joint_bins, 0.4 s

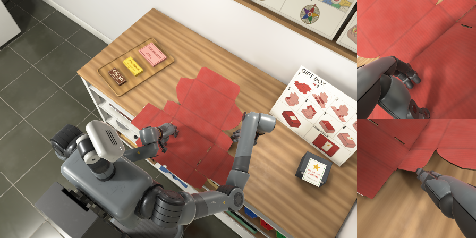R joints 38 36 -23 75 57 -95 -61, 607 -304 870, -5 -42 -91, 11 90 -42, 28, tips 58 103 74, 33 143 96, 6 153 102, -22 142 100. L joints -9 13 -46 122 -21 -78 41, 417 47 839, 1 0 -100, -100 8 -1, 51, tips 17 -13 123, 27 -80 125, 6 -80 124, -16 -81 121. Torso joints 680. Base. Camera -61 -406 2245, 37 30 -88, 59 -81 -3

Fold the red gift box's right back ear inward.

94 140 146 183 129 111 144 75 128 128 128 128 128 128 128 128 128 128 128 128 128 128 128 128 128 128 128 165 128 128 128 128 127 128 128 128 128 128 128 128 128 128 128 128
